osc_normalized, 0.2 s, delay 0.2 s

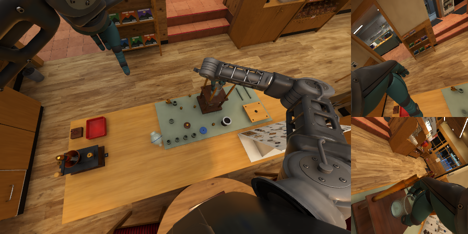R 459 -478 208, -29 -7 -96, 22 -98 1, 50, tips 14 13 124, 24 79 125, 6 78 125, -10 43 56. L 531 -39 564, 0 0 -100, -100 0 0, 96, tips 15 12 123, 21 -106 124, 4 -106 125, -13 -107 122. Head -31 67. Camera 210 -30 796, 33 -20 -92, -52 -86 0

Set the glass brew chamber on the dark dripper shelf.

[-0.005, 0.000, 0.168, 0.000, 0.000, 0.000, -0.57, 0.002, -0.052, 0.000, 0.000, 0.053, 0.000, 0.000, 0.060, 0.000, 0.000, -0.005, 0.032, 0.000, 0.000, 0.000, 0.000, 0.000, 0.000, -1.00, 0.000, 0.000, 0.000, 0.000, 0.000, 0.000, 0.000, 0.000, 0.000, 0.000, 0.000, 0.000, 0.000, 0.000]
